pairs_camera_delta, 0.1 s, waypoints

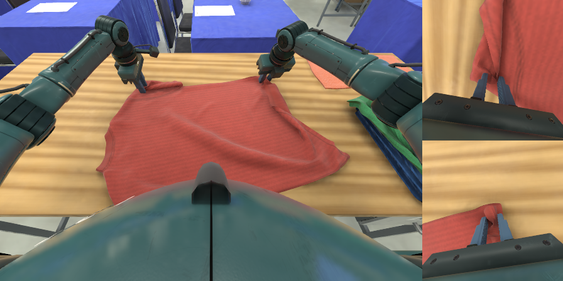R 211 -242 665, -5 19 98, 99 -13 7, 23. L -255 -202 634, 1 41 91, 0 91 -41, 23. Base. Head 0 54. Camera 1216, 0 -59 -81

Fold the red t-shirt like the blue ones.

R: position x=+3 y=+0 z=+0 rotation rx=+0.0 ry=-0.3 rz=-0.4 grip=-7 | L: position x=+0 y=+0 z=+2 rotation rx=-0.1 ry=+0.0 rz=+0.1 grip=-7 | base forward=+0 left=+0 turn_left=+0.0 | head pan=+0.9 tilt=-0.2
